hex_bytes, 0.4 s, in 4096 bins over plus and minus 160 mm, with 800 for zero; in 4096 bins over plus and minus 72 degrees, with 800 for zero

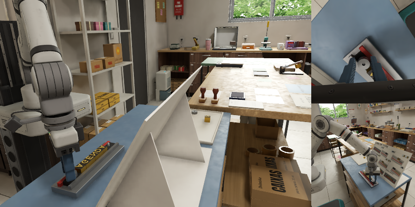R -219 315 452, 0 100 0, -54 0 84, 30. Base. Camera 364, -1 31 95, 100 3 0

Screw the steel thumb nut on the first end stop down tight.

7E87D4802802800260B9B800800800
